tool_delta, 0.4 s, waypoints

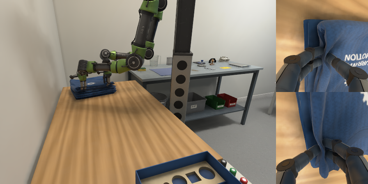R -257 394 1240, -16 95 27, -48 -31 82, 2, tips 0 -10 145, 12 8 147, -12 9 147. L -423 395 1143, -17 94 30, -47 -34 81, 1, tips 0 13 146, 12 -5 148, -12 -5 147. Base. Camera 1284, 0 35 94, 100 0 0

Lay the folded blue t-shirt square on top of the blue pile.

R491500498500500500498t500522488i500480490m500481491 L492500497500500500499t500474486i500521489m500518491 B500500500
